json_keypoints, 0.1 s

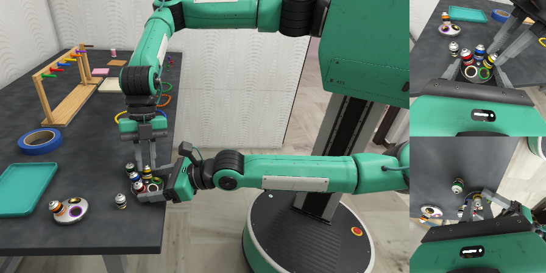R 564 -444 48, 26 22 -94, -75 65 -6, 21. L 589 -415 16, 32 -86 -40, -94 -35 1, 79. Camera 924 -87 471, -73 -39 -56, -50 87 4
{"right": {"points": [532.6, -470.9, 160.5, 579.6, -457.8, 49.0, 549.0, -431.2, 46.6]}, "left": {"points": [551.1, -311.8, 64.4, 542.5, -432.1, 16.3, 635.5, -397.7, 15.8]}}

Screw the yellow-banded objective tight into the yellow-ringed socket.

{"right": {"points": [532.3, -470.7, 161.1, 577.7, -455.9, 49.6, 550.5, -432.8, 47.3]}, "left": {"points": [551.1, -311.4, 64.7, 547.1, -430.1, 16.7, 631.2, -398.9, 16.2]}}
